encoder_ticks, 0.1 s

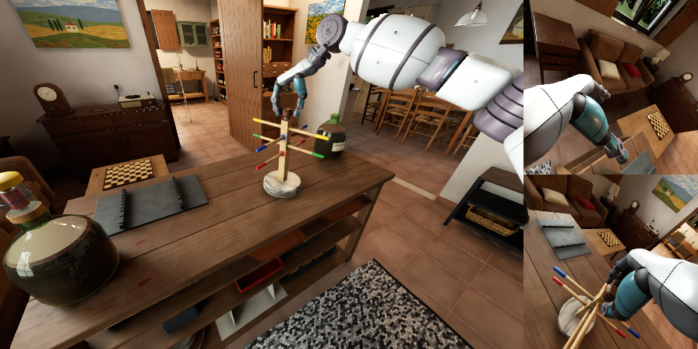R joints 143 62 -93 80 106 -70 -16, 830 -434 343, 0 0 -100, 83 56 0, 45, tips 21 25 153, 34 90 155, 9 91 154. L joints 56 53 24 127 43 -105 112, 649 532 359, 78 -36 -51, -23 -92 31, 119, tips 21 14 152, 30 -130 154, 6 -130 154. Torso joints 334. Base. Camera 244 -40 524, 75 -37 -55, -44 -90 0
3674,2752,994,2953,3259,1250,1865,45,21,25,153,34,90,155,9,91,154,2681,2655,2324,3498,2542,858,3320,119,21,14,152,30,-130,154,6,-130,154,334,0,0,2048

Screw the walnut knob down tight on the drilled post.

3641,2710,1026,2845,3392,1158,1586,44,21,26,153,34,87,155,9,90,154,2680,2654,2324,3497,2541,859,3319,119,21,13,152,30,-130,154,6,-130,154,334,0,0,2048
